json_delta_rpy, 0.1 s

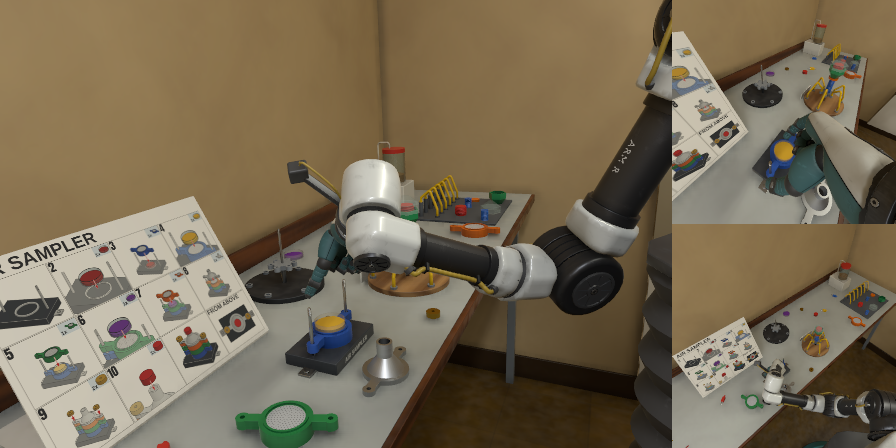R 426 -457 161, 45 -23 -86, -47 -88 0, 45, tips 15 6 124, 15 88 126, 6 44 74, -10 40 66, -22 39 60. Base. Camera 555 269 461, -21 -94 -28, -97 24 -7

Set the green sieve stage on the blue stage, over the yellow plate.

{"arm": {"position": {"x": 12.9, "y": 19.6, "z": -0.6}, "rotation": {"roll": 0.8, "pitch": 1.7, "yaw": 0.5}}}
